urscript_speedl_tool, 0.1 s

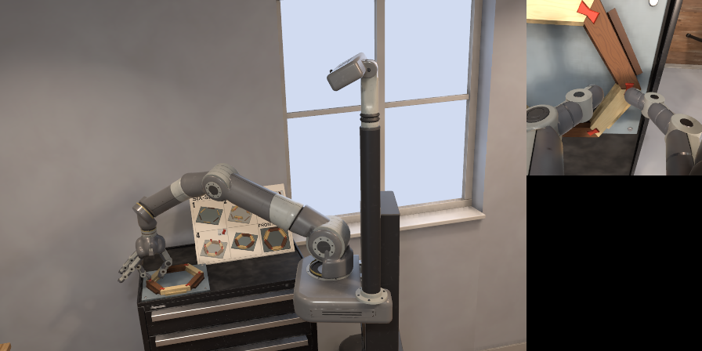R -495 952 1811, -4 100 7, -98 -3 -18, 24, tips 0 -25 176, 30 123 158, 0 23 178, -30 125 157. Base. Camera 1007, -2 30 95, 100 7 0

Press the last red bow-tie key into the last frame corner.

speedl(in_tool([-0.006, -0.001, -0.075, 0.00, 0.00, 0.00]), a=5)
rq_move(140)
set_thumb([0.000, 0.000, 0.000])
set_index([0.000, 0.000, 0.000])
set_middle([0.000, 0.053, -0.006])
set_ring([0.000, 0.000, 0.000])
set_base([0.000, 0.000, 0.00])
